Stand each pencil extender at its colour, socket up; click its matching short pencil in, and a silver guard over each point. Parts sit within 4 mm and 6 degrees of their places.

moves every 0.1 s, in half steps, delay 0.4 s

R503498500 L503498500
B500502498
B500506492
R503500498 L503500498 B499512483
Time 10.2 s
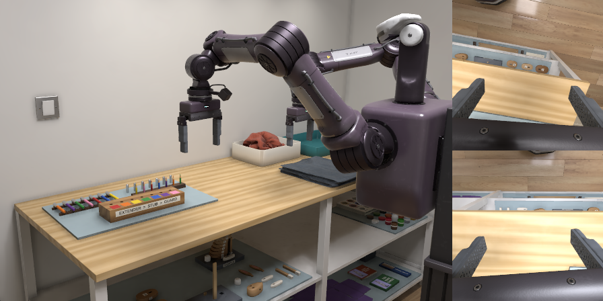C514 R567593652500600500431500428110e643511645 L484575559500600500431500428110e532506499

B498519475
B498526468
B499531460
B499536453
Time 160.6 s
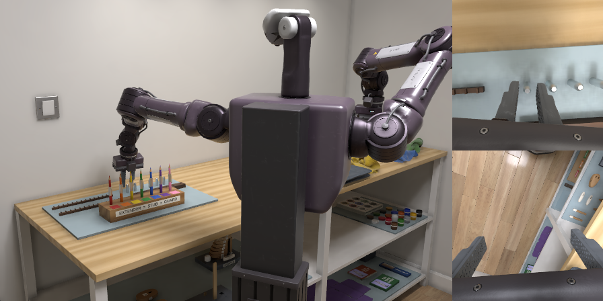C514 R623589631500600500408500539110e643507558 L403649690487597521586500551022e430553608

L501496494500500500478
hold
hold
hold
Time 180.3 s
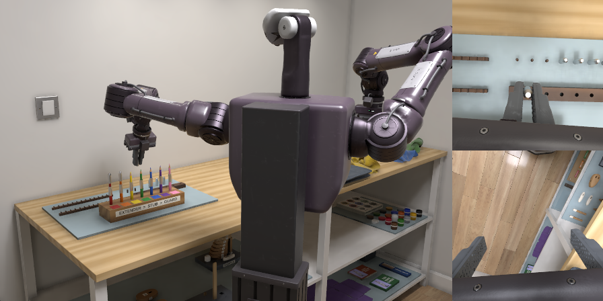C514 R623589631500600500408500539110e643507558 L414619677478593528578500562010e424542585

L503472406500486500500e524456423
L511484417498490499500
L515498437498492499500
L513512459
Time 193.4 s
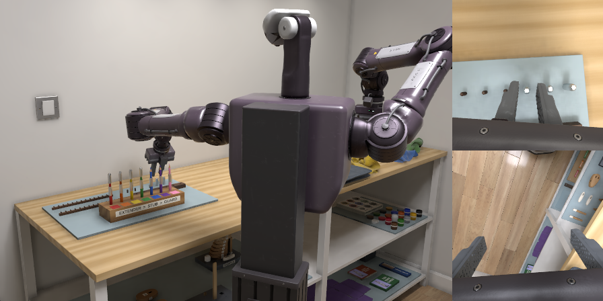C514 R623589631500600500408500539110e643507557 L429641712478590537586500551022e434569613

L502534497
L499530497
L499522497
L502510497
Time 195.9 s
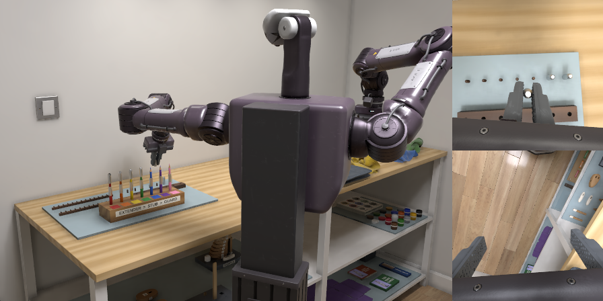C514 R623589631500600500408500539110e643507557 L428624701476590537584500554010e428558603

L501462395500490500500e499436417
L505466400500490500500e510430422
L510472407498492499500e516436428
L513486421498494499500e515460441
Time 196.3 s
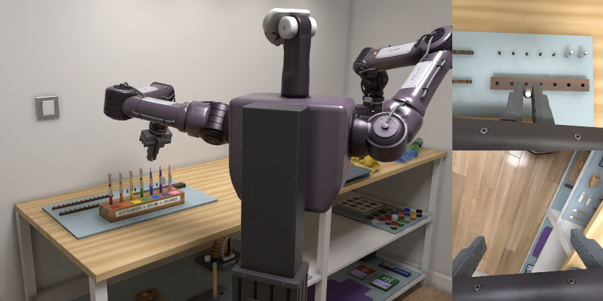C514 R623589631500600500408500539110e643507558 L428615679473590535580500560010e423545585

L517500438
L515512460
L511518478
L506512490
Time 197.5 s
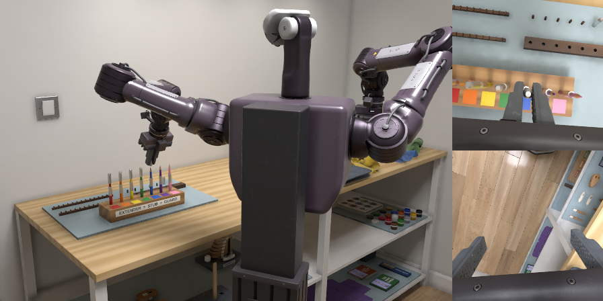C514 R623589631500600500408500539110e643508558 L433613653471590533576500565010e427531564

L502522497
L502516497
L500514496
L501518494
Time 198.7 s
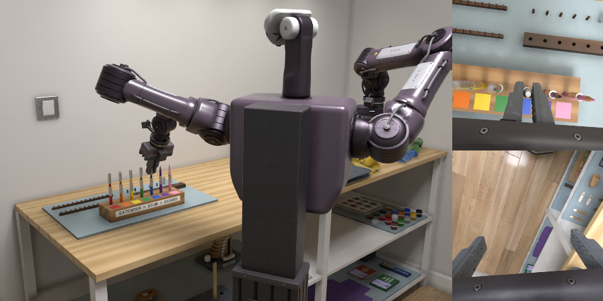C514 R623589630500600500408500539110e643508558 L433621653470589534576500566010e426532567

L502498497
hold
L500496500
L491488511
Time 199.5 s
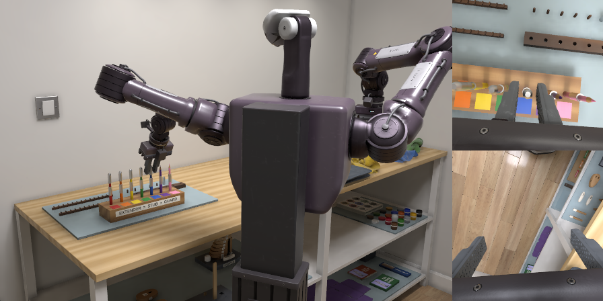C514 R623589631500600500408500539110e643508558 L432620655471590533575500566022e426532567

L512528608503508502500
L517534606503510502500
L519534608503510502500
L517534606503510502500
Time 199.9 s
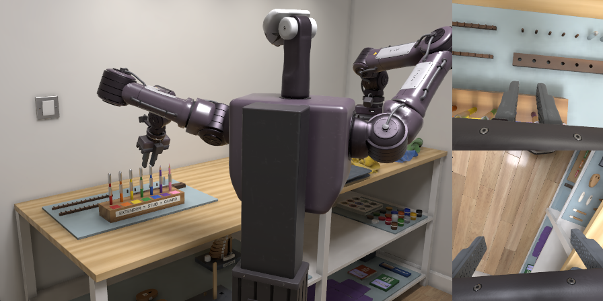C514 R623589631500600500408500539110e643508558 L428620672472590534578500563022e425538581

L517536606503510502500
L517542602503510502500e543590580
L516548592505510503500e551574571
L512542561e539548547
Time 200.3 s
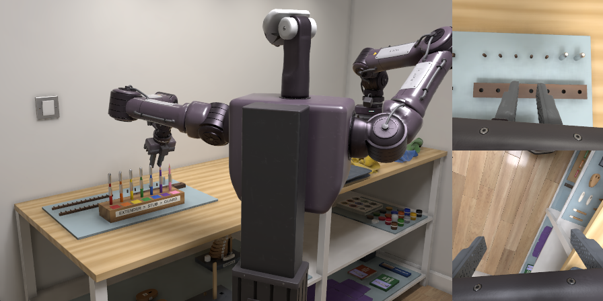C514 R623589631500600500408500539110e643508557 L432628697474589538582500557022e427556601

L507536527
L502514508502502501500
L500502500502502501500
hold
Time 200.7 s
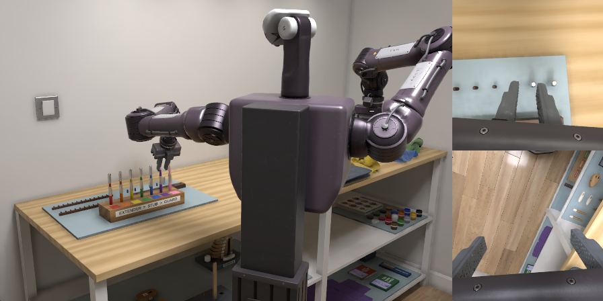C514 R623589631500600500408500539110e643507557 L435639716476588540585500552022e436571615

hold
hold
hold
L500516496
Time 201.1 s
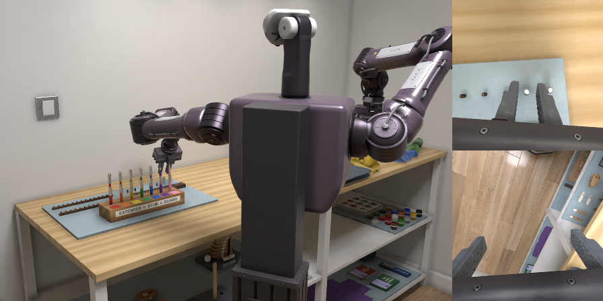C514 R623589631500600500408500539110e643507557 L435641718476588541586500551022e437573616

L500534496
L502544497
L500540496
L499522497
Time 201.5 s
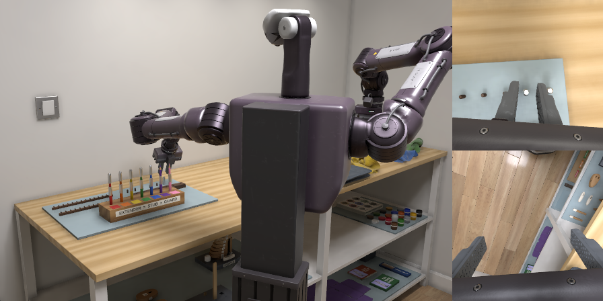C514 R623589631500600500408500539110e643507557 L435641718476588542586500551022e437573616

hold
L502496497
L502496497500500500478
hold
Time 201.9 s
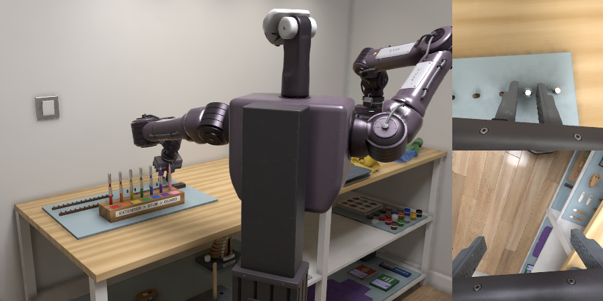C514 R623589631500600500408500539110e643507557 L435651718476588541586500551022e438576616

hold
hold
hold
hold
hold
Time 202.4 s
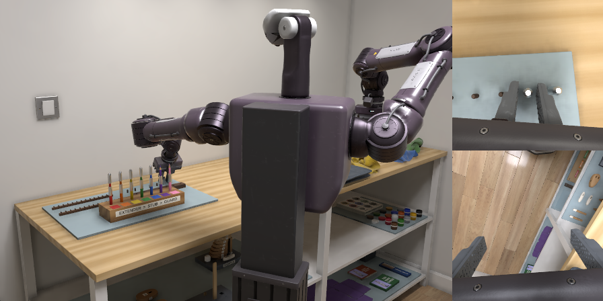C514 R623589631500600500408500539110e643507557 L435651718476588541586500551022e438576616

hold
hold
hold
L500478496
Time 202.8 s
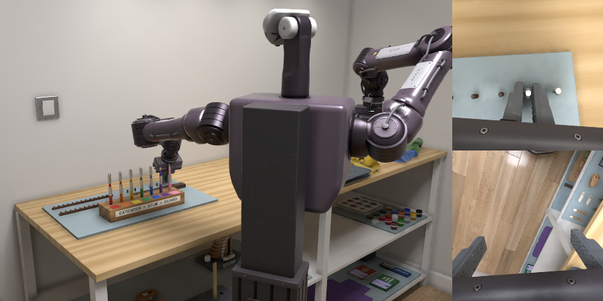C514 R623589631500600500408500539110e643507557 L435651718476588541586500551010e438576616

L501452494
L502418489
L500396477500498500500
L502398450500496500500
L503412422500496500500
L502428401500494500500
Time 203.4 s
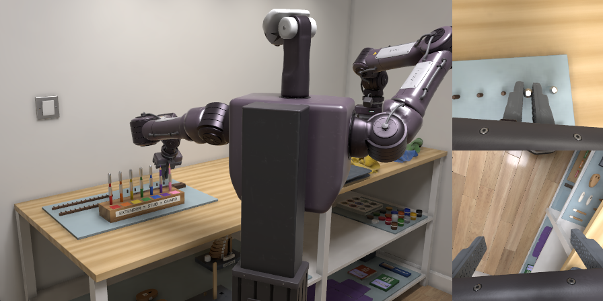C514 R623589631500600500408500539110e643507557 L435641717476588541586500551010e436572615

L502444389498492499500
L503452384498492499500e475420422
L504454385498494499500e482428414
L507458385498494499500e495422412
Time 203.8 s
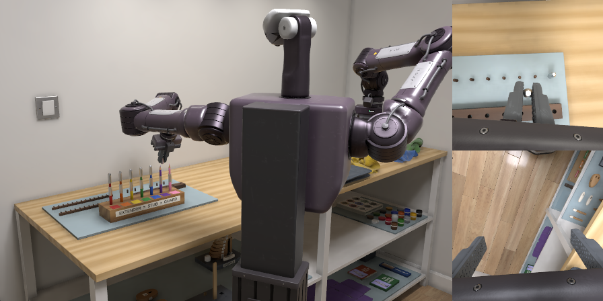C514 R623589631500600500408500539110e643507557 L435622702474587541584500554010e428559604

L508464390498494499500
L513478405498494499500
L518492424e512454446
L517510449e513464471
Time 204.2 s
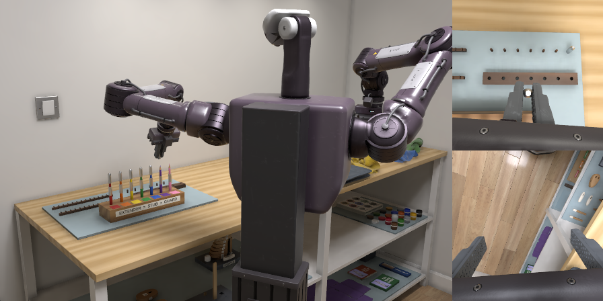C514 R623589631500600500408500539110e643508558 L436613681472587540582500558010e424545589

L515520472
L510514487
hold
hold
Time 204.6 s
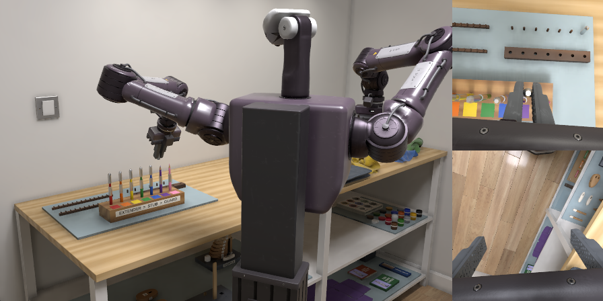C514 R623589631500600500408500539110e643508558 L439610661471588538580500561010e426530571

hold
L502502497
L501510498
L501518498
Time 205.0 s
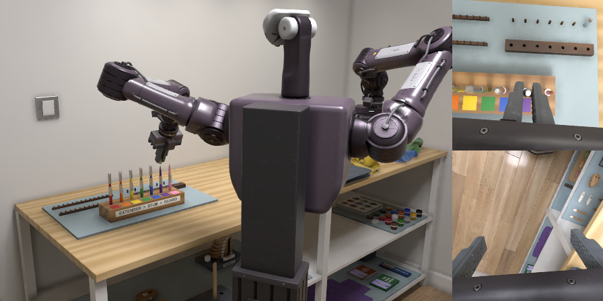C514 R623589631500600500408500539110e643508558 L440612660471588538580500560010e427530571

L499522497
L499526497502500501500
L502526497
L502522497
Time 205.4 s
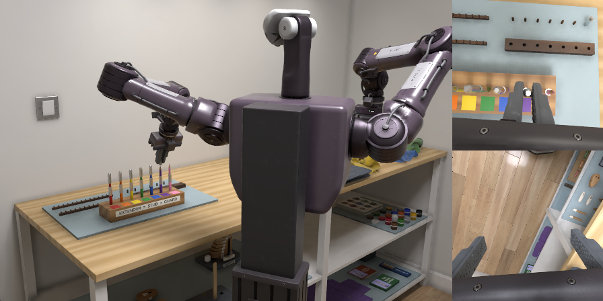C514 R623589631500600500408500539110e643508558 L440614660471588538580500560010e426531571

L500518496
L501514498
L500518496
L500518496
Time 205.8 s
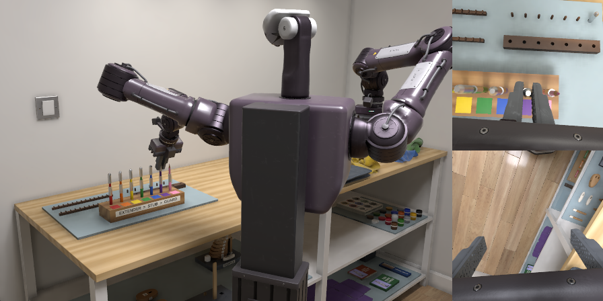C514 R623589631500600500408500539110e643508558 L440620660471588538580500560010e426532573

hold
hold
hold
L499508495
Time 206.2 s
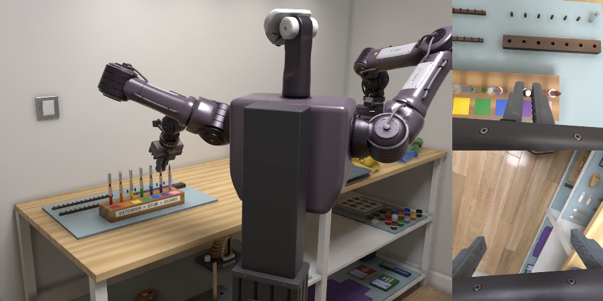C514 R623589630500600500408500539110e643508558 L441621660470587540580499561010e426532574

L499500495497500498512
L499498497
hold
hold
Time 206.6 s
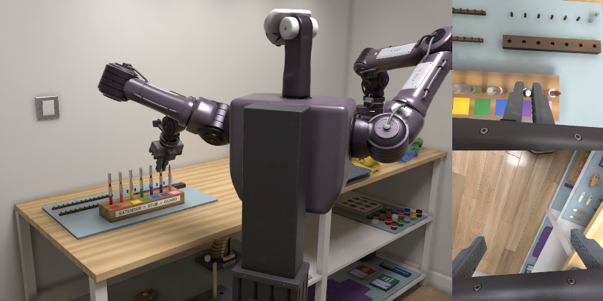C514 R623589630500600500408500539110e643508558 L441621660470587539580500561010e426532573

hold
hold
L500496500
L491488511
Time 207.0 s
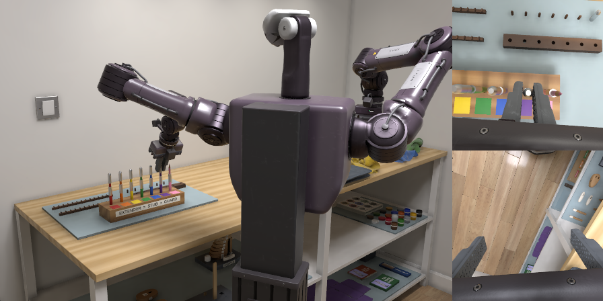C514 R623589631500600500408500539110e643508558 L440621660471588539580500561022e426532573

L482480526
L481484559
L485496587502504501500
L497514601502506501500
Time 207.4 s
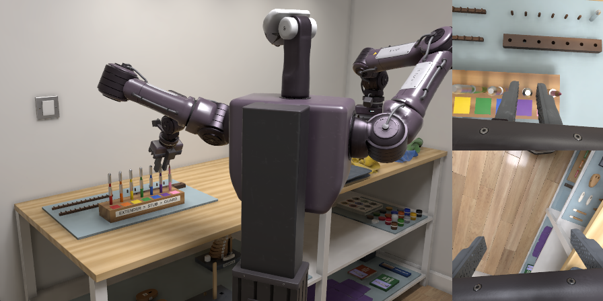C514 R623589631500600500408500539110e643508558 L440620661471588538580500561022e426532574

L508528606503506502500
L514534607503506502500
L515534605503506502500
L514536604503506502500
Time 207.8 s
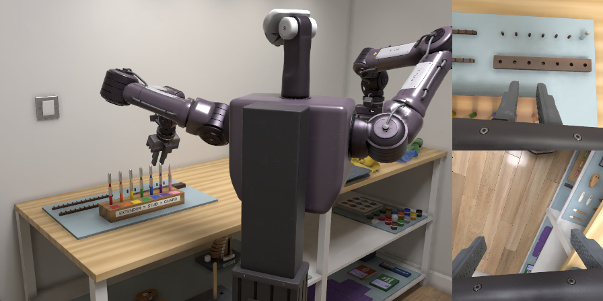C514 R623589631500600500408500539110e643508558 L436619679472587540581499559022e425539586

L515538603504506505500
L515544598504506505500e554588573
L513548590503506502500
L509542562503504502500
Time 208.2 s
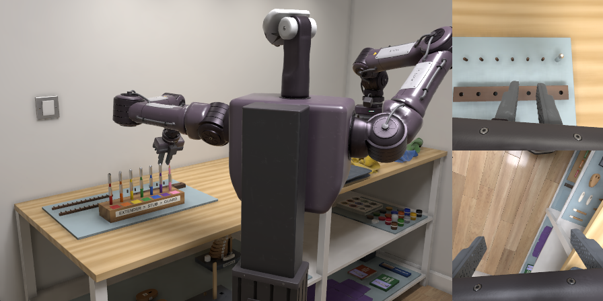C514 R623589631500600500408500539110e643508558 L439627703473587542584499555022e429561605

L506534529
L502516508503502502500
hold
hold
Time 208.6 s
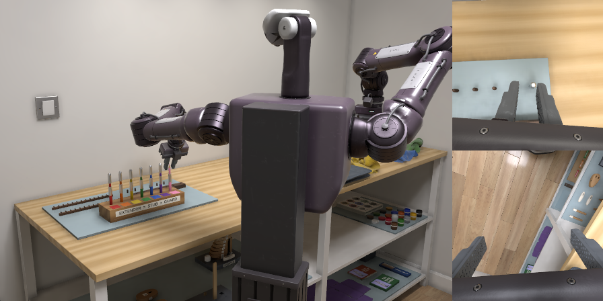C514 R623589631500600500408500539110e643508557 L442639722473586544586500552022e439576618

hold
hold
hold
hold
